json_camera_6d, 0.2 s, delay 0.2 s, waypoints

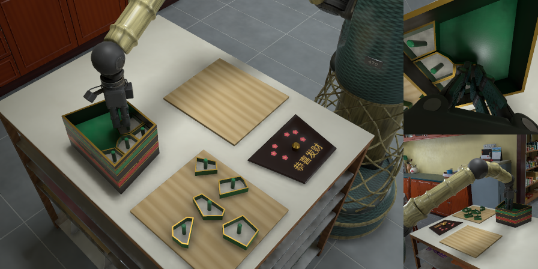R -243 -44 1278, 0 67 75, -17 -73 66, 11. Base. Camera 1049, 0 -67 -74
{"arm": {"position": [-0.243, -0.044, 1.278], "rotation": [-0.986, 0.126, -0.109, -0.167, -0.735, 0.657], "gripper": 0.011}, "base": [0.000, 0.000, 0.000]}

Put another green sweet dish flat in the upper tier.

{"arm": {"position": [-0.242, -0.043, 1.278], "rotation": [-0.987, 0.125, -0.102, -0.161, -0.736, 0.658], "gripper": 0.021}, "base": [-0.001, 0.000, 0.000]}
